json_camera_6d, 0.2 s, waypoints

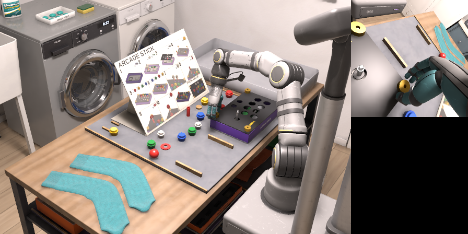R 156 -14 1723, 10 71 69, -49 64 -59, 33, tips 13 17 104, 18 62 106, 3 62 105. Base. Camera 1023, 1 -83 -55
{"arm": {"position": [0.156, -0.014, 1.723], "rotation": [0.866, 0.285, -0.412, -0.492, 0.640, -0.590], "gripper": 0.033, "thumb": [0.013, 0.017, 0.104], "index": [0.018, 0.062, 0.106], "middle": [0.003, 0.062, 0.105]}, "base": [0.000, 0.000, 0.000]}

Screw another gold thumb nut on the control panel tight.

{"arm": {"position": [0.156, -0.014, 1.723], "rotation": [0.923, -0.211, 0.321, 0.375, 0.676, -0.634], "gripper": 0.028, "thumb": [0.013, 0.021, 0.104], "index": [0.018, 0.057, 0.106], "middle": [0.004, 0.058, 0.105]}, "base": [0.000, 0.000, 0.000]}
